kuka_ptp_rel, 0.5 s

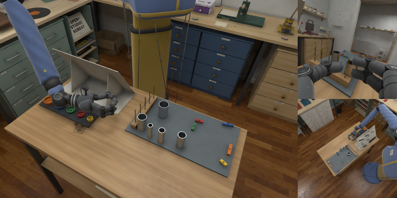R joints 59 74 -116 92 36 54 150, 620 -409 152, 32 95 -5, 94 -31 13, 17, tips 0 -20 159, 15 19 160, -15 19 160. Torso joints 922. Base. Camera 1317 -474 853, -68 22 -70, 28 96 3

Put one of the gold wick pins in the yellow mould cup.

PTP_REL {A1 -5.29, A2 -6.12, A3 1.99, A4 -3.48, A5 6.50, A6 -3.60, A7 8.47}
GRIP(17.1)
